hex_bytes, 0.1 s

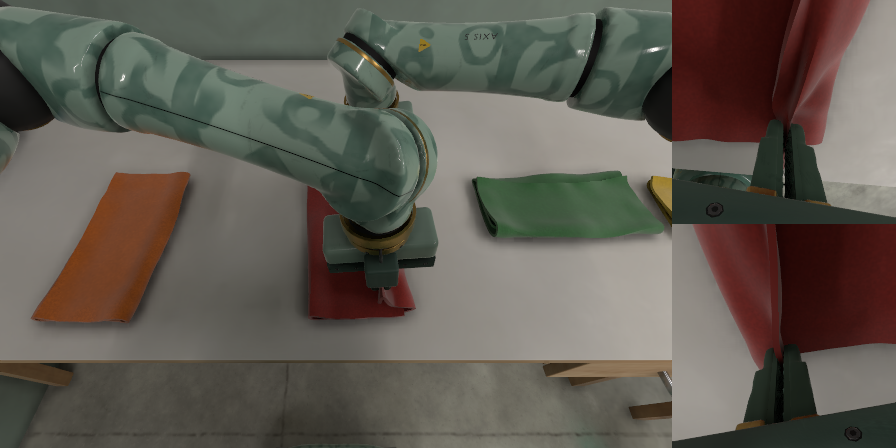R 65 369 384, 14 97 19, -99 14 2, 3. L 58 368 175, 14 99 1, 99 -14 0, 4. Base. Head 0 54. Camera 1226, 0 81 58, 100 0 0

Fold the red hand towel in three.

8087DE833869802800FE97FF82F83479F7FE801FB4800800800800800
